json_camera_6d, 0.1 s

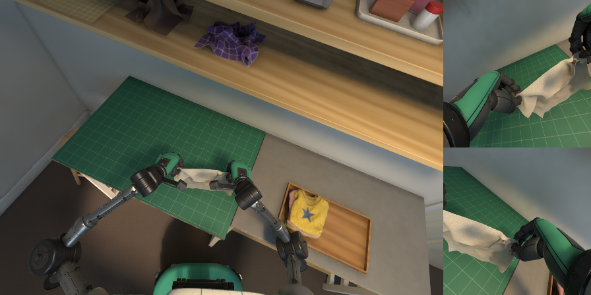R 28 107 847, -27 32 91, 16 -92 37, 0, tips 16 45 121, 21 60 125, 4 59 125, -13 54 122, -27 56 109. L -164 86 832, 10 40 91, -22 90 -37, 0, tips 15 -45 122, 22 -57 126, 3 -58 125, -13 -52 121, -27 -54 109. Base. Camera 1007, 12 -48 -87
{"right": {"position": [0.028, 0.107, 0.847], "rotation": [-0.951, -0.240, -0.193, 0.156, -0.915, 0.371], "gripper": 0.000, "thumb": [0.016, 0.045, 0.121], "index": [0.021, 0.060, 0.125], "middle": [0.004, 0.059, 0.125], "ring": [-0.013, 0.054, 0.122], "little": [-0.027, 0.056, 0.109]}, "left": {"position": [-0.164, 0.086, 0.832], "rotation": [0.971, 0.161, -0.175, -0.216, 0.903, -0.371], "gripper": 0.000, "thumb": [0.015, -0.045, 0.122], "index": [0.022, -0.057, 0.126], "middle": [0.003, -0.058, 0.125], "ring": [-0.013, -0.052, 0.121], "little": [-0.027, -0.054, 0.109]}, "base": [0.000, 0.000, 0.000]}

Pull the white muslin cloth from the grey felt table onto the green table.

{"right": {"position": [0.023, 0.108, 0.859], "rotation": [-0.951, -0.241, -0.192, 0.158, -0.916, 0.370], "gripper": 0.000, "thumb": [0.017, 0.061, 0.114], "index": [0.020, 0.047, 0.121], "middle": [0.004, 0.054, 0.122], "ring": [-0.013, 0.054, 0.122], "little": [-0.027, 0.056, 0.109]}, "left": {"position": [-0.170, 0.086, 0.843], "rotation": [0.971, 0.161, -0.175, -0.216, 0.904, -0.370], "gripper": 0.000, "thumb": [0.018, -0.062, 0.113], "index": [0.020, -0.043, 0.120], "middle": [0.004, -0.052, 0.122], "ring": [-0.013, -0.052, 0.121], "little": [-0.027, -0.053, 0.109]}, "base": [0.000, 0.000, 0.000]}
